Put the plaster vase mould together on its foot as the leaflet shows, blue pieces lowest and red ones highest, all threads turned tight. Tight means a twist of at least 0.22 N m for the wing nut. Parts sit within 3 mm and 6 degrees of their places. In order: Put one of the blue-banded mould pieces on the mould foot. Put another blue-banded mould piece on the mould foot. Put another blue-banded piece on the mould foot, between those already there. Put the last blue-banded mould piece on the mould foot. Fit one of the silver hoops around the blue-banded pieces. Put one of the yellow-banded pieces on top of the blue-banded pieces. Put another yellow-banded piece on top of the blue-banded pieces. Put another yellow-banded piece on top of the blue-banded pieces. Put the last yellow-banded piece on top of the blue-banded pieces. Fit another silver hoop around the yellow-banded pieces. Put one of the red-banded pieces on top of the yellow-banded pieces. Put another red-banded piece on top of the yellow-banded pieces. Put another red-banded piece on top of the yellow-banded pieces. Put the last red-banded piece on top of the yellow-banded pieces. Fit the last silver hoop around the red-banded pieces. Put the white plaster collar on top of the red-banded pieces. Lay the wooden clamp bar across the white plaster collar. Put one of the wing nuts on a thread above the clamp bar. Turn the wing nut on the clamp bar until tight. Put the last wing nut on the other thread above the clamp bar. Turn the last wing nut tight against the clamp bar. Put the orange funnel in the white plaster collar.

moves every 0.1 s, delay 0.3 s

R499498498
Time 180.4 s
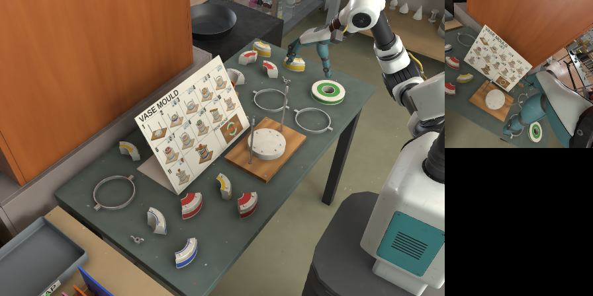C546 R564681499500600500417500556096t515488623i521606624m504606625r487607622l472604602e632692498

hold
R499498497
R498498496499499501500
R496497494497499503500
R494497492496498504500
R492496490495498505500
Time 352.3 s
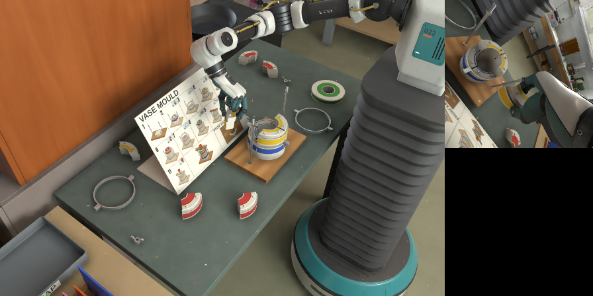C546 R515736513492595471598502479025t516526624i524566625m506565625r490543556l478542551e553687580

R524519513504483500500
R515520507502490500500
R507514503501495500500
hold
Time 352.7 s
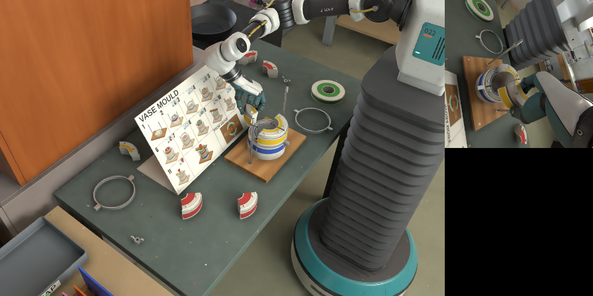C546 R528741520501597475599502514025t516526624i524566625m506565625r490543556l478542551e556687583

hold
hold
R502503499
R503509499
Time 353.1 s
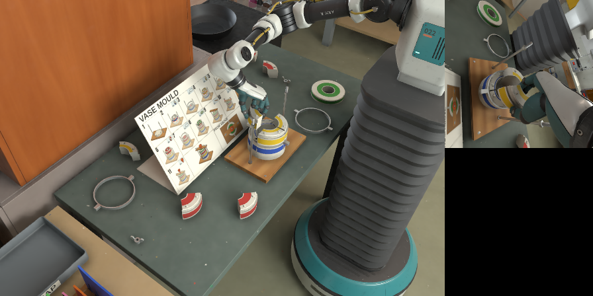C546 R530745521503597476598502519025t516526624i524566625m506565625r490543556l478542551e557691583

R502515500501500500500
R501517500
R501517499
R501516499
R502512500
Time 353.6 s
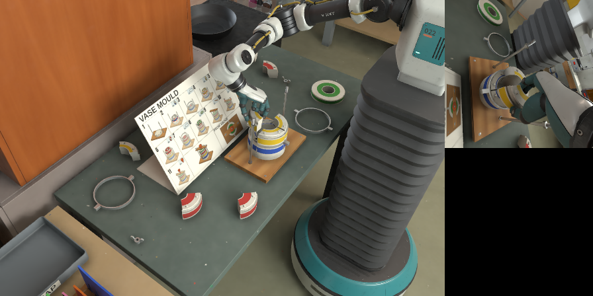C546 R530750521503597477598502518025t516526624i524566625m506565625r490543556l478542551e559696580

R504508500
R504505500
R503503500
R501502500
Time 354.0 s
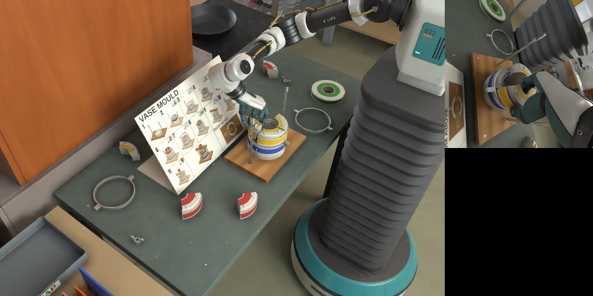C546 R530756521503597477598502518025t516526624i524566625m506565625r490543556l478542551e561701579

R501502500
R501503499
R501503499
R501502499
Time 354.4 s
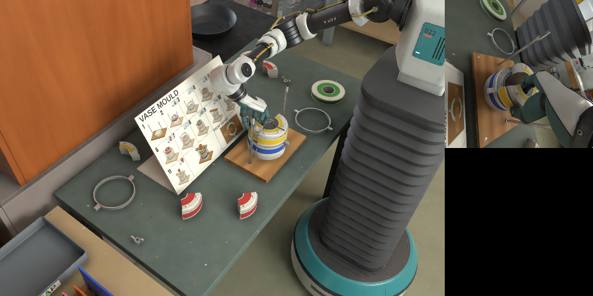C546 R531759521502597477598502518025t516526624i524566625m506565625r490543556l478542551e562702578

R501501500
hold
hold
Ri499491498
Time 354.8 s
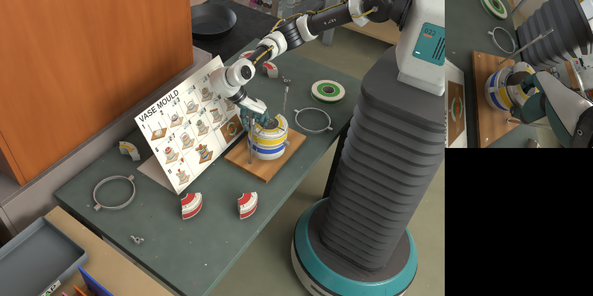C546 R531760521503597477598502518025t515526624i524566625m506566625r490543556l478542551e563703578

Rt501515496i499493498m499493497
Rt500505499i500498499m500497499
Rt500499500i500501500m500501500
Rt500497500i500503500m500503500
Rt500495500i500505500m500505500
Rt501493500i500508500m500509500r500498504l500498504
Rt500496500i500506500m500507500l500499503
Rm500503500r500498507l501498506
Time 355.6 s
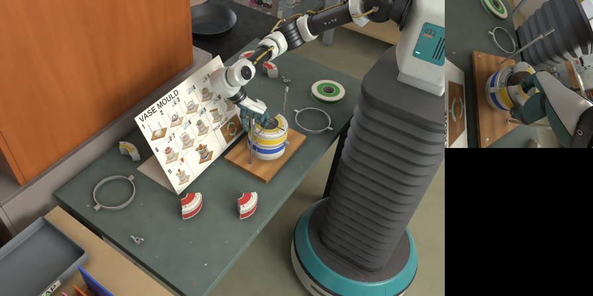C546 R531760521502597477598502518031t515522624i523569625m506569625r490543556l478542551e563703578

Rt500501500r500500504
Rr500500502l500500503
Rr500500502l500500502
Rr500500502l500500502
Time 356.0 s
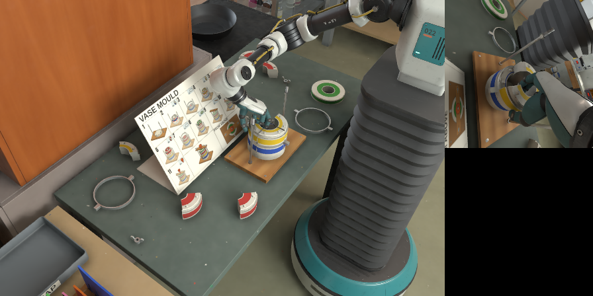C546 R531760521503597477598502518041t515518624i524575625m506575625r490541562l479539557e563703578

hold
Rr500500502
R501494500
R501485499r500499501
R501477499t500498500i500502500m500502500r500499501
R501474499
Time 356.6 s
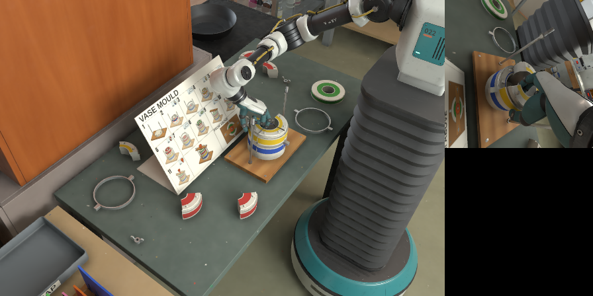C546 R531760521503597477598502518040t515519624i524575625m506574625r490541565l478539559e563703578

R499474500500501500500
R497476499499503499500
R490473498499508498500
R480465496499514497500
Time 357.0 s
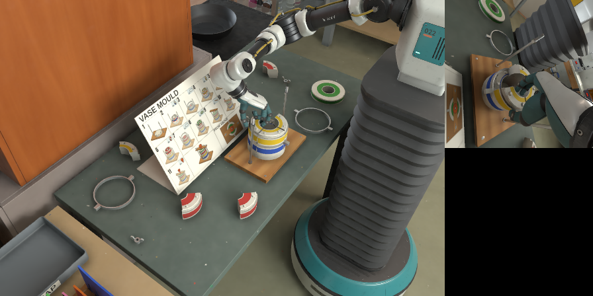C546 R531752521502597477598502518043t515518624i524576625m506576625r490540566l478539559e559695581

R471457495498519495500
R466451494497524494500
R464449494497526494500
R465448494497526495500
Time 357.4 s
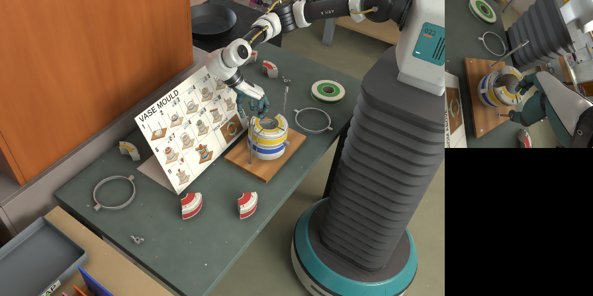C546 R525740520502597476600499505044t515518624i524577625m506576625r490540566l478539559e554686582

R470455495496522496500
R477464496497517497500
R487478497498510498500
R495489499
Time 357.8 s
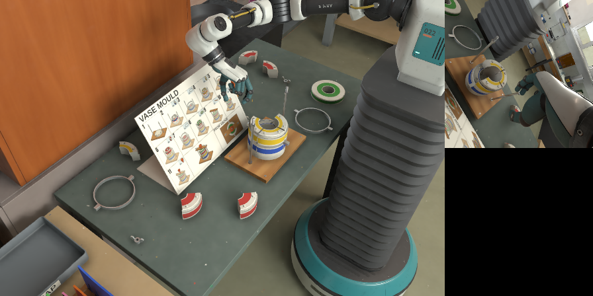C546 R512723518501596472596491475044t515518624i524577625m506576625r490540566l478539559e551679580

hold
hold
hold
hold
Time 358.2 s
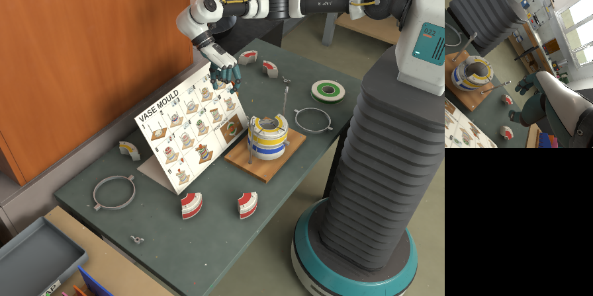C546 R505713517499595469591487459044t515518624i524577625m506576625r490540566l478539559e549677579

hold
R502499499
hold
R502499499500501500500
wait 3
B502500500
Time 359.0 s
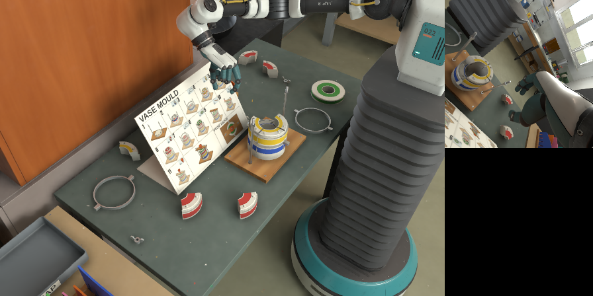C546 R505713517499595469590487459044t515518624i524577625m506576625r490540566l478539559e549676579

B506500501
R501499499 B510500501
B514499501
B519499502
B523499502
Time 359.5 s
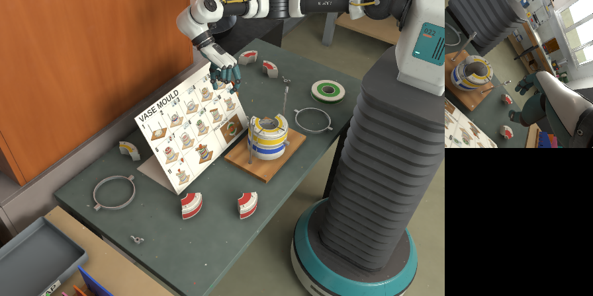C546 R505713516499595468590487459044t515518624i524577625m506576625r490540566l478539559e548676577

B527499503
B531499503
B534499504
B537499503
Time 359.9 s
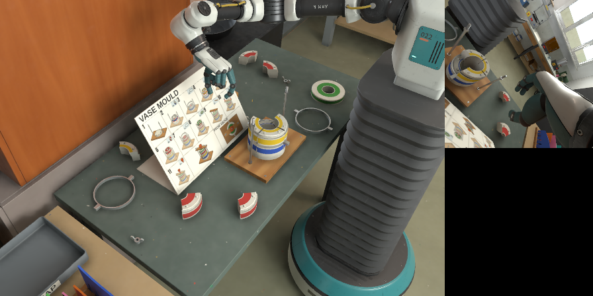C546 R499713509499595468591487459044t515518624i524577625m506576625r490540566l478539559e542677570

B540499504
B543499504
B545499505
B548498505
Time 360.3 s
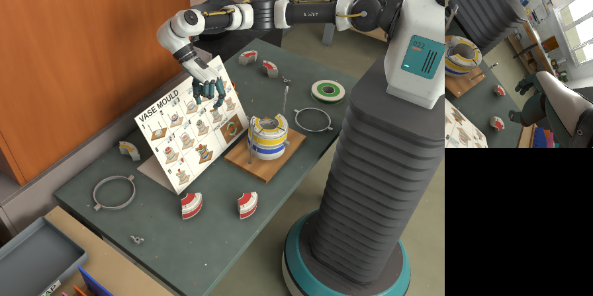C546 R492713497499595468591487460044t515518624i524577625m506576625r490540566l478539559e535676560

B550498505
B552498505
B553499505
B554499505
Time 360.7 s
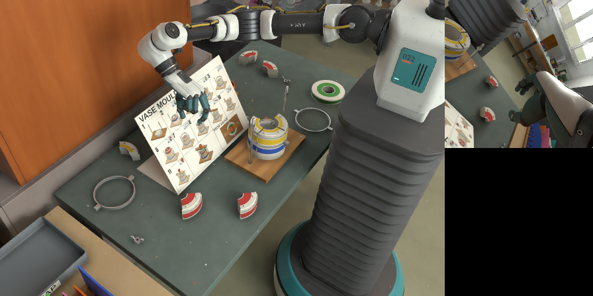C546 R479713478500595468591487462044t515518624i524577625m506576625r490540566l478539559e519676539

B555498505
B556498506
B555498506
B554499506
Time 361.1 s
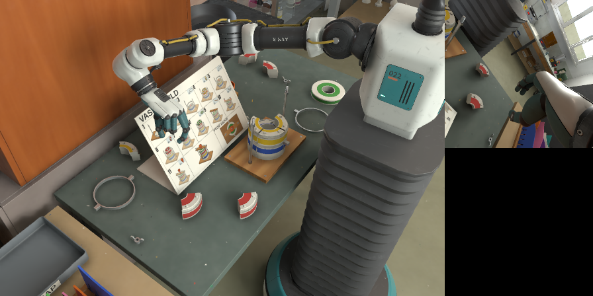C546 R467713461500595468592487463044t515518624i524577625m506576625r490540566l478539559e508676525

B554498505
B553498505
B551498505
B550499505
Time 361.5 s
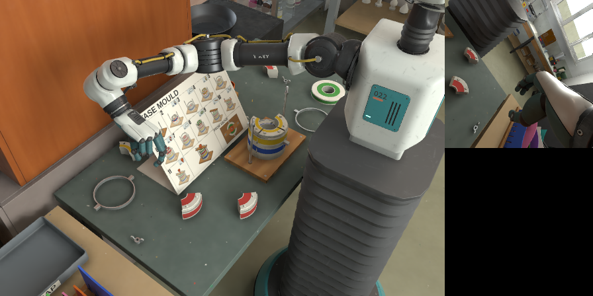C546 R451713437501595469593487465044t515518624i524577625m506576625r490540566l478539559e490676499

B548499505
B546499504
B543499504
B540499504
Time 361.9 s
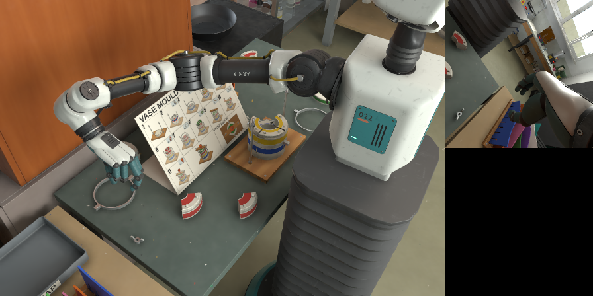C546 R441713420501595469593487466044t515518624i524577625m506576625r490540566l478539559e480676485

B537498504
B534498503
B531499503
B526500503
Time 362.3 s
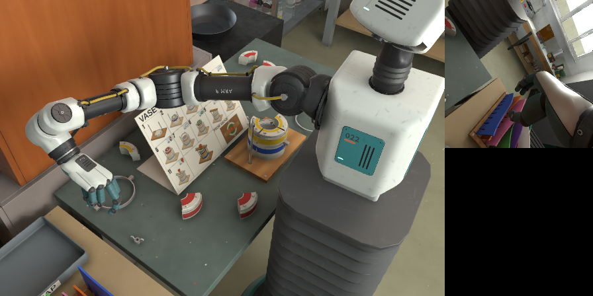C546 R429713401502595469594487467044t515518624i524577625m506576625r490540566l478539559e467676465

B522499502
B519499502
B515500501
B510500501
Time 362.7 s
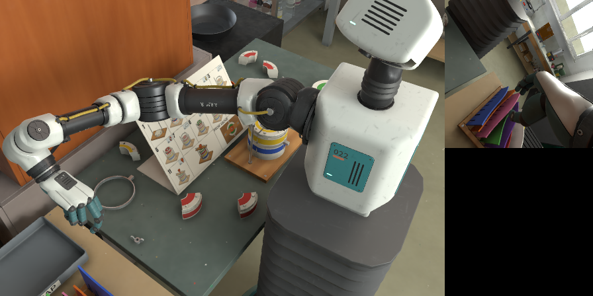C546 R423714390502595469594487468044t515518624i524577625m506576625r490540566l478539559e461676457

B505500500
hold
hold
hold
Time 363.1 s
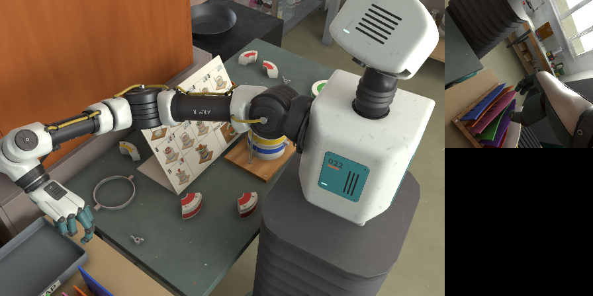C546 R419713384502595469594487468044t515518624i524577625m506576625r490540566l478539559e457676451

hold
hold
R498505503506507498500
R496512509511514495500
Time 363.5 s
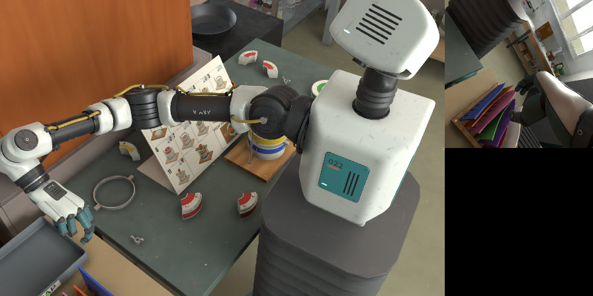C546 R420713385502595469594487468044t515518624i524577625m506576625r490540566l478539559e457676451

R494518515517521493500
R492520519519524493500
R492520521521525493500
R492520523521526494500
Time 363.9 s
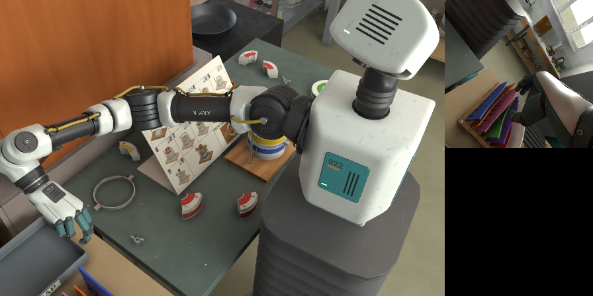C546 R419716386503597475590487459044t515518624i524577625m506576625r490540566l478539559e458677451

R493520524521527494500
R493519526521527495500
R493518527522527495500
R493517527522527496500
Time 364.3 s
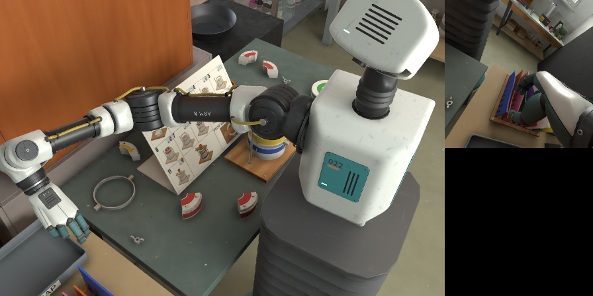C546 R415726397510599504566497425044t515518624i524577625m506576625r490540566l478539559e459678453

R494517527521527497500
R495517528520528498500
R496517528520528498500
R496516528520528498500
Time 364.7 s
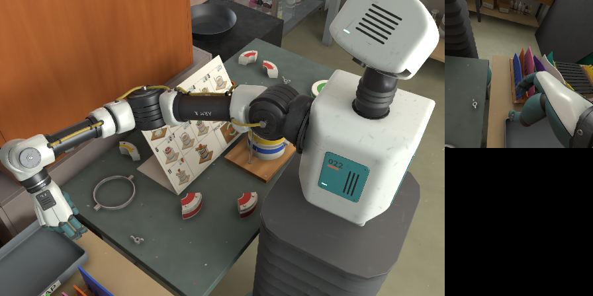C546 R412734408523593528534519408044t515518624i524577625m506576625r490540566l478539559e460679454

R497517527520528499500
R497517526519529500500
R498518526519529501500
R499518526518529501500
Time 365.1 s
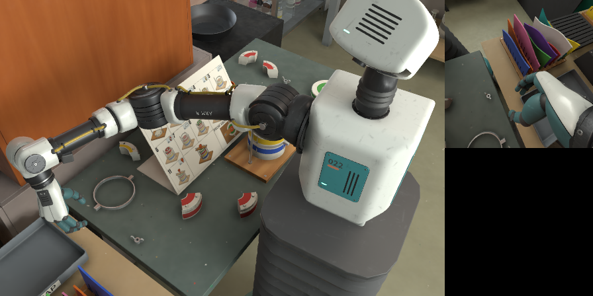C546 R410741420540583540499544410044t515518624i524577625m506576625r490540566l478539559e461680456

R500518526518529502500
R500518526518530503500
R500518527518530503500
R500517528517530504500
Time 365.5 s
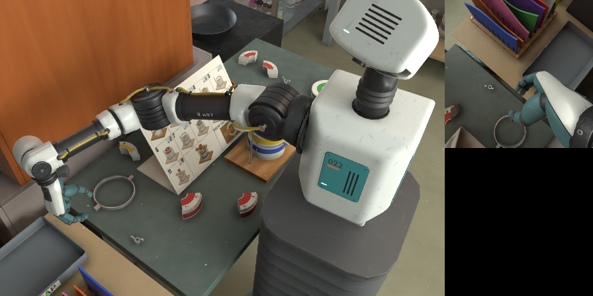C546 R409748431556572540466565432044t515518624i524577625m506576625r490540566l478539559e462682457

R501516528517529505500
R501515530517530505500
R501514532517530506500
R502512534517530507500
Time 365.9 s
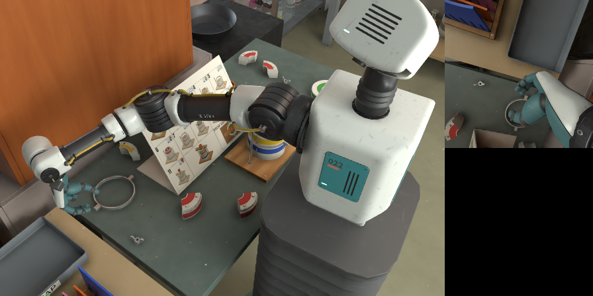C546 R408756442568566531442575469044t515518624i524577625m506576625r490540566l478539559e464684459

R502510535517529508500
R502508535517529508500
R503507536517529508500
R504506535517529509500
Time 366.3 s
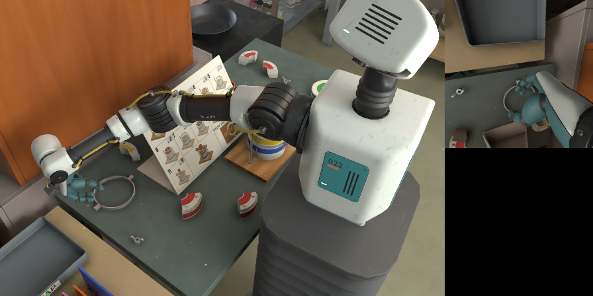C546 R408762454573566517432572513044t515518624i524577625m506576625r490540566l478539559e466686461

R505504534517528510500
R506502533518528511500
R506501532518528511500
R507501530518527512500
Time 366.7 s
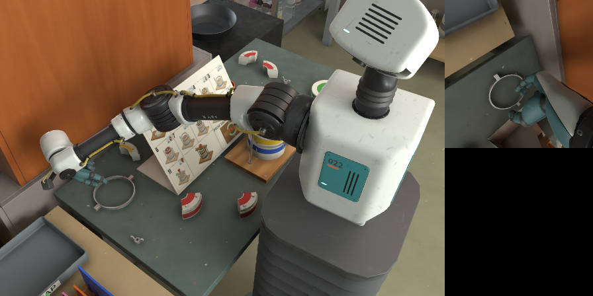C546 R408766467570571505437559550044t515518624i524577625m506576625r490540566l478539559e467687462

R508501528518526513500
R508500528519526514500
R508500528520525515500
R508500528520524516500
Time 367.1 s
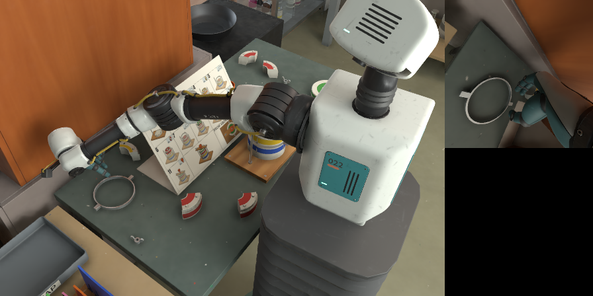C546 R409769481557582498459530586044t515518624i524577625m506576625r490540566l478539559e469688465

R508499529521522517500
R508498529521520518500
R508499524518516516500
R507498519514512513500
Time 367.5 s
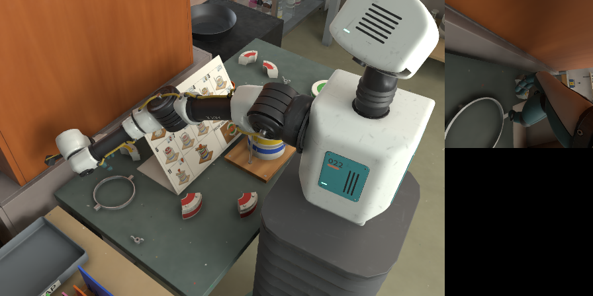C546 R410770493539592505488499599044t515518624i524577625m506576625r490540566l478539559e471692465

R505497510508507508500
R504497503
hold
hold
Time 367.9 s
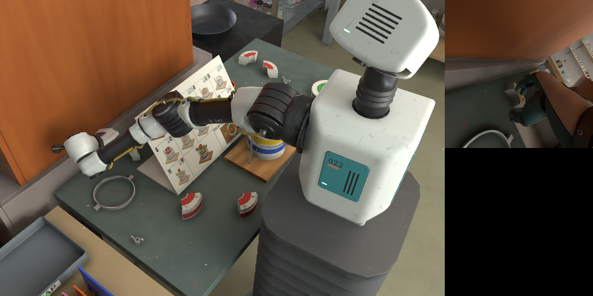C546 R411771504522595520512477597044t515518624i524577625m506576625r490540566l478539559e474696464

hold
hold
R503496498
R504495497
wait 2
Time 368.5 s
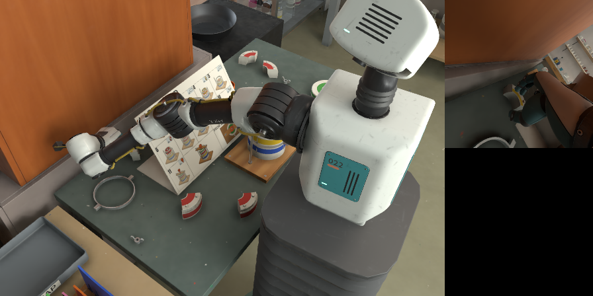C546 R412771504521595521513476596044t515518624i524577625m506576625r490540566l478539559e474696465

R502496499
hold
R502496499501500500500
R504499504504502503500
R508502513508506508500
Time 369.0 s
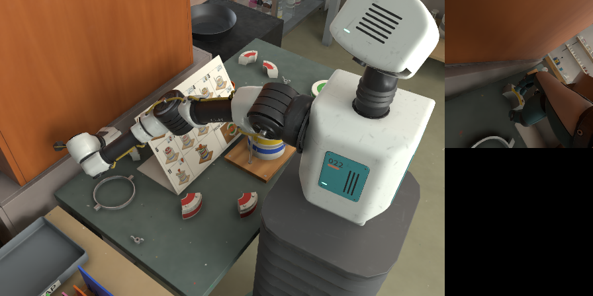C546 R412770504521595521513476596044t515518624i524577625m506576625r490540566l478539559e474695466

R511505519509507511500
R512506521508507511500
R513509521504505509500
R513511519500502507500
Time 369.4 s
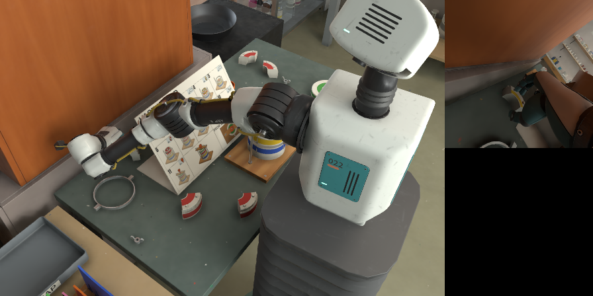C546 R412771506518595525517472594044t515518624i524577625m506576625r490540566l478539559e475697465

R512512515496500505500
R511513510494499503500
R508513505495499502500
R506511501497499501500
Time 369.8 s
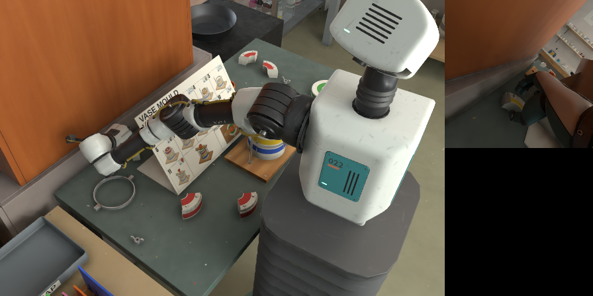C546 R417777516507595530528470591044t515518624i524577625m506576625r490540566l478539559e479698469

R504507498498500500500
hold
hold
Rt500502500i500498500m500497500
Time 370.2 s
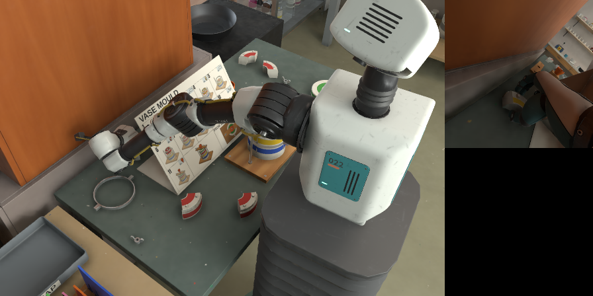C546 R419783519504597524527476593044t515518624i524577625m506576625r490540566l478539559e480701468

Rt500512500i500489500m500488500
Ri500489500m500488500
Rt500511500i500489500m500487500
Rt500498500i500490500m500494500
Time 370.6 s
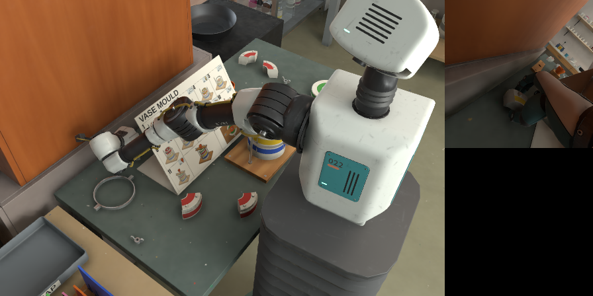C546 R419784519505597523528477593042t515518624i524576625m506575626r490540566l478539559e480701467

Rt500504498i500499499m500497498r500500499
Rt501514496i499497498m500496496r500500497l501500498
Rt503523493i499496497m500494496
Rt502521494i499494498m499492497r500500497l501500497
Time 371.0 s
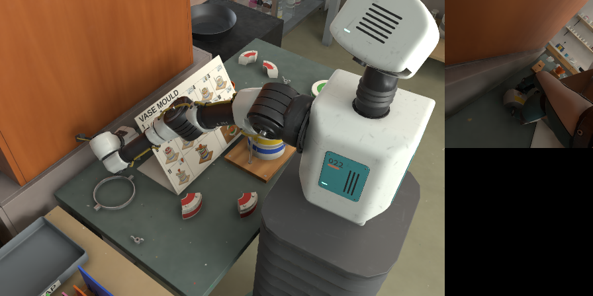C546 R419783519505597523528476593025t515524625i524564626m506564627r490540566l478539559e480701467

Ri499492498m499490497r500500497
Rt502517495r500500497l500500498
Rr500500497l500500498
Rt502518495r500500497l500501498
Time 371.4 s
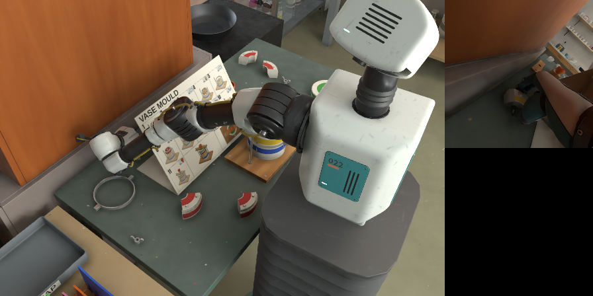C546 R419784519505597523528477593023t515528624i524566625m506565625r490540563l479539557e480702467

hold
Rr500501497l500501498
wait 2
Rt501518495r499501499l500501498
hold
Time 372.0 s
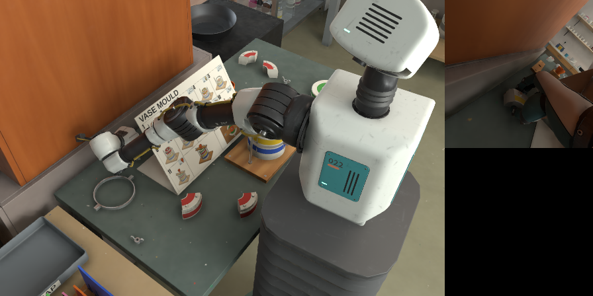C546 R419784519505597523528477593023t515528624i524566625m506565625r490540558l479541553e480701467

hold
R498490495r500502499
R492484490501498501500
R484477482502496501500
R478474475502495502500
R474472469501495502500
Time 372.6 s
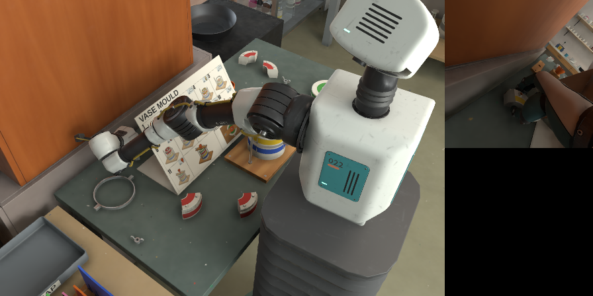C546 R417781517504597523527476593023t515528624i524566625m506565625r490543556l478542551e479700468

R473471466501494502500
R474471464502493503500
R476471464502493503500
R477469465502493504500
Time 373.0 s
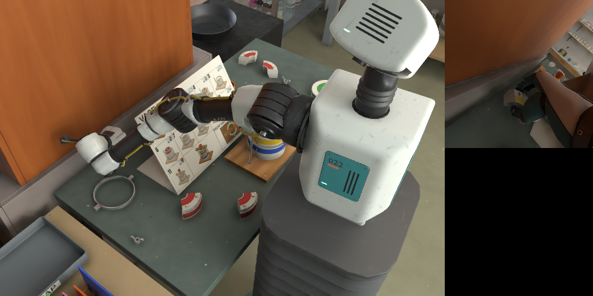C546 R406772507500597526521475595023t515528624i524566625m506565625r490543556l478542551e475694468

R477468466502493505500
R481470470502494505500
R486474473501495503500
R494484472501493499500
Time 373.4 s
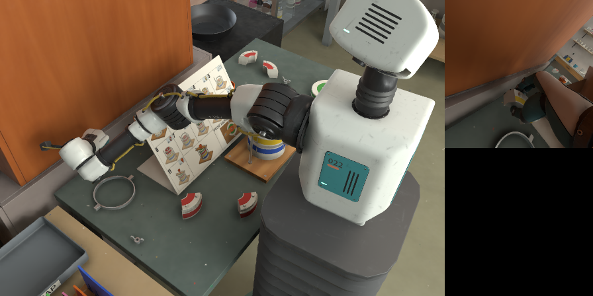C546 R396761493492596528513473595023t515528624i524566625m506565625r490543556l478542551e472690467

R501492466502489496500
R507498453503484493500
R509497441504479491500
R512496432505476491500
